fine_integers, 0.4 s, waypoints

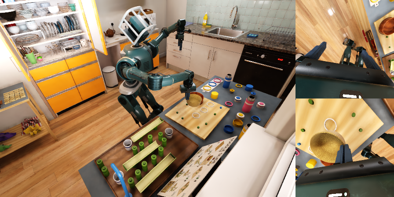R 488 -115 162, 6 3 -100, -88 -46 -7, 3. L 302 359 388, 1 0 -100, 34 -94 0, 110. Base. Camera 596 -1062 896, -34 71 -62, 92 39 -6
48764,-11484,16161,-26390,15954,-518,253,30210,35860,38811,30904,5434,82,11000,0,0,0

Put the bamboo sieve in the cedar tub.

49034,1682,16587,-26352,15925,-534,0,30190,35857,38783,30894,5432,79,11000,-8,-1,0
